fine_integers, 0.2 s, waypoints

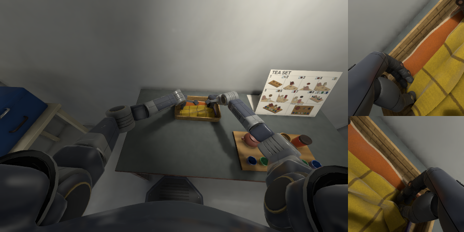R 650 -230 30, 1 1 -100, 98 21 1, 4, tips 15 36 125, 24 54 126, 6 57 126, -10 40 66, -22 39 60. L 641 -36 29, 1 0 -100, -97 23 -1, 13, tips 15 -30 124, 24 -59 125, 6 -57 125, -10 -40 66, -21 -39 60. Base. Head 3 56. Camera 103 3 695, 56 3 -83, 5 -100 0
64960,-22988,2957,19639,24423,197,408,1531,3622,12488,2378,5373,12627,643,5687,12554,-979,4028,6585,-2164,3908,5990,64066,-3569,2917,-19406,24598,-159,1288,1535,-3021,12415,2364,-5898,12540,628,-5721,12534,-966,-4006,6599,-2108,-3898,5974,0,0,0,501,9763

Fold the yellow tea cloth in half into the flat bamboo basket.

65348,-22907,2979,19674,24449,194,32,1524,4625,12404,2378,4673,12527,645,4761,12466,-983,4039,6634,-2100,3885,5917,64501,-3664,2862,-19450,24615,-2,0,1539,-3645,12419,2371,-5098,12551,629,-4914,12542,-972,-4019,6580,-2178,-3917,5934,3,-33,0,384,9765
